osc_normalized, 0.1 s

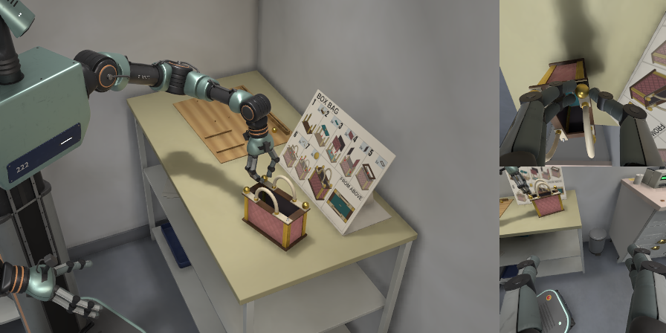R 411 -152 216, 50 71 -50, 82 -58 0, 126, tips 0 -75 146, 12 74 147, -12 74 147. L 465 508 141, 19 -3 -98, 38 93 4, 18, tips 0 18 144, 12 -17 145, -12 -18 145. Base. Camera 1192 -638 1251, -44 65 -62, 82 57 1

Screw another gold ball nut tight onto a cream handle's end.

[0.000, 0.000, 0.000, 0.000, 0.000, 0.000, -1.00, 0.000, 0.000, 0.000, 0.000, 0.000, 0.000, 0.000, 0.000, 0.000, -0.002, 0.000, 0.004, -0.065, 0.012, 0.327, 0.72, 0.000, 0.000, 0.000, 0.000, 0.000, 0.000, 0.000, 0.000, 0.000, 0.000, 0.000, 0.000]
